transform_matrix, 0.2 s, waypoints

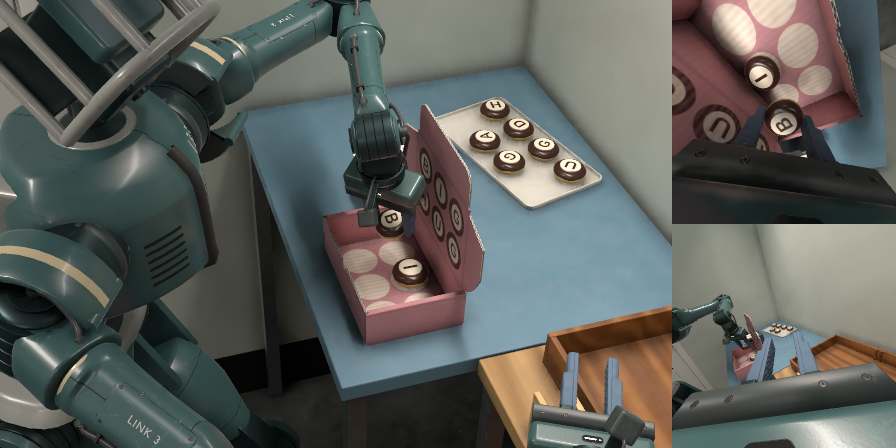R 623 -150 1125, -2 100 0, 100 2 1, 28. L 335 283 910, 7 30 -95, -96 27 2, 50. Base. Camera 541 -848 1877, -19 74 -65, 97 24 -1
right matrix: -0.010 1.000 -0.022 0.623 0.000 0.022 1.000 -0.150 1.000 0.010 0.000 1.125; gripper: 0.028
left matrix: -0.259 -0.963 0.068 0.335 -0.916 0.267 0.300 0.283 -0.307 0.015 -0.951 0.910; gripper: 0.050
base: 0.000 0.000 0.000

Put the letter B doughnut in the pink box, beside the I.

left matrix: -0.291 -0.954 0.079 0.335 -0.906 0.301 0.298 0.291 -0.307 0.015 -0.951 0.888; gripper: 0.049
